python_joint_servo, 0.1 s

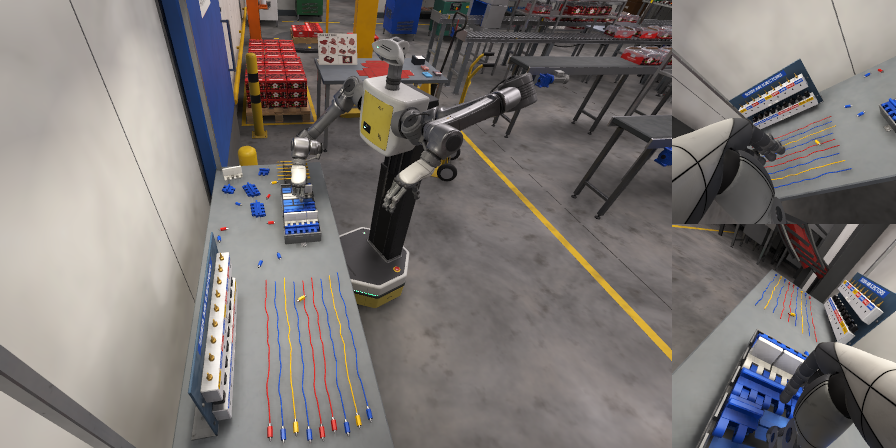R joints 35 22 -48 120 37 -81 17, 526 37 108, 0 3 -100, 54 84 3, 17, tips 15 27 134, 16 74 135, 7 46 78, -11 43 70. L joints 49 140 -54 132 114 -36 15, 405 540 403, 0 0 -100, -100 0 0, 104, tips 9 10 133, 25 -112 135, 6 -113 135, -11 -113 131. Torso joints 817. Base. Camera 1055 1142 1066, -41 -61 -68, -86 51 5
right.servo_j([0.614, 0.388, -0.833, 2.096, 0.641, -1.405, 0.292])
right.gripper.move(0.017)
right.move_thumb(0.015, 0.027, 0.134)
right.move_index(0.016, 0.074, 0.135)
right.move_middle(0.007, 0.046, 0.078)
right.move_ring(-0.011, 0.043, 0.070)
left.servo_j([0.847, 2.443, -0.940, 2.305, 1.982, -0.624, 0.268])
left.gripper.move(0.104)
left.move_thumb(0.009, 0.010, 0.133)
left.move_index(0.025, -0.112, 0.135)
left.move_middle(0.006, -0.113, 0.135)
left.move_ring(-0.011, -0.113, 0.131)
torso.move(0.817)
base.move(0.000, 0.000, 0.000)

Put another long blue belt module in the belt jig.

right.servo_j([0.605, 0.376, -0.809, 2.065, 0.541, -1.433, 0.393])
right.move_thumb(0.014, 0.027, 0.134)
right.move_index(0.016, 0.073, 0.135)
right.move_middle(0.007, 0.047, 0.080)
right.move_ring(-0.011, 0.043, 0.071)
